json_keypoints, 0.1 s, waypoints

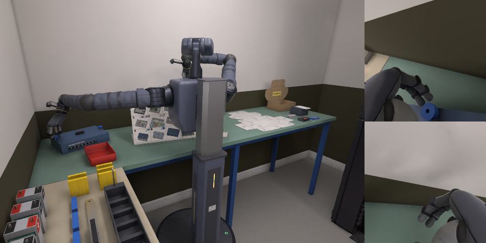R 466 -144 329, 0 0 -100, 86 -50 0, 30, tips 15 24 124, 24 69 125, 6 69 125, -10 40 66, -21 39 60. L 392 728 82, 0 0 -100, 82 -57 0, 29, tips 15 -25 124, 24 -69 126, 6 -69 125, -10 -40 66, -22 -40 59. Base. Camera -947 565 547, 86 -42 -31, -44 -90 1
{"right": {"points": [465.5, -144.0, 448.6, 444.2, -131.5, 328.6, 487.1, -156.5, 328.7], "thumb": [14.7, 24.4, 124.4], "index": [23.9, 69.1, 125.3], "middle": [6.4, 69.0, 125.1], "ring": [-9.7, 40.2, 66.0], "little": [-21.4, 39.2, 59.7]}, "left": {"points": [391.6, 727.9, 202.2, 412.3, 713.9, 82.3, 371.7, 741.9, 82.1], "thumb": [15.1, -24.5, 124.1], "index": [24.0, -68.6, 125.6], "middle": [6.4, -69.0, 124.8], "ring": [-9.8, -40.2, 66.1], "little": [-21.6, -39.6, 59.0]}, "base": [0.0, 0.0, 0.000]}

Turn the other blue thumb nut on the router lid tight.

{"right": {"points": [464.5, -145.2, 448.9, 442.9, -131.9, 329.0, 485.7, -157.2, 328.8], "thumb": [13.9, 24.7, 124.5], "ring": [-9.8, 40.4, 65.4], "little": [-21.2, 39.1, 59.8]}, "left": {"points": [390.7, 728.5, 202.6, 411.5, 713.9, 82.6, 370.0, 742.5, 82.5], "thumb": [14.4, -24.3, 124.1], "middle": [5.6, -69.1, 124.7], "ring": [-9.8, -40.2, 66.0], "little": [-21.3, -39.6, 58.6]}, "base": [0.3, 0.0, 0.000]}
